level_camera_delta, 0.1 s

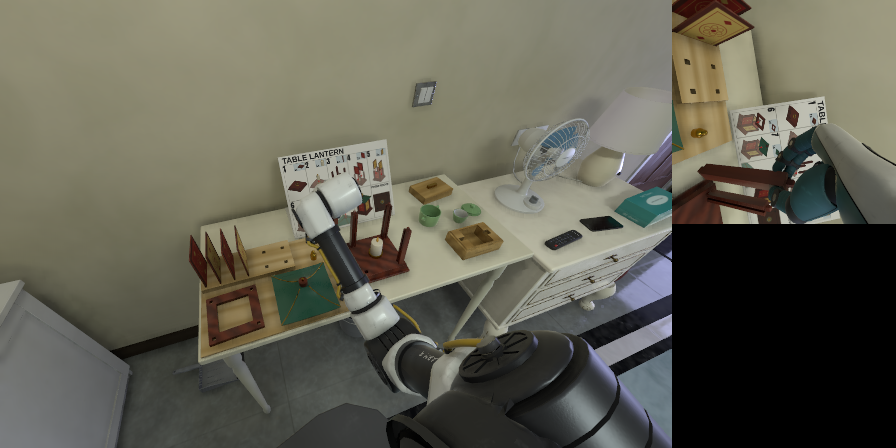R -9 498 573, 36 83 43, -76 -1 66, 14, tips 16 32 124, 23 61 125, 7 61 125, -10 40 62, -20 38 57. Base. Head -34 43. Camera 752, 0 69 73, 100 0 0

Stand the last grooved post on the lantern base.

R533504487500520499486t501511497i499495499m500496498r500500500l500501500 B500500500
